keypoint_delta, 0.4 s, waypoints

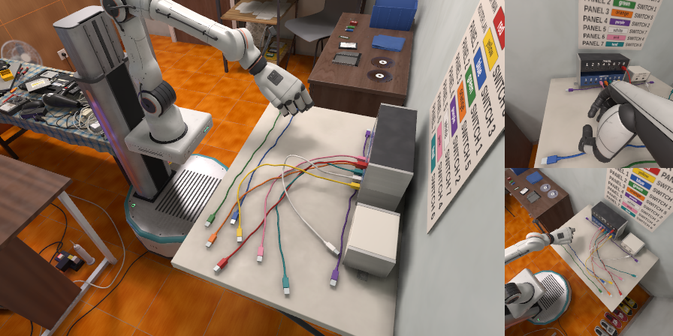R 131 604 854, 40 87 28, 60 -2 -80, 8, tips 24 46 154, 25 88 157, 9 62 105, -14 57 94, -30 56 85. Base. Camera 698, -4 73 68, 100 5 0

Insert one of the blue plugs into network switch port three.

R490546522475498521485498531t500499500i501500500m500500499r500500499l500500500 B500501500
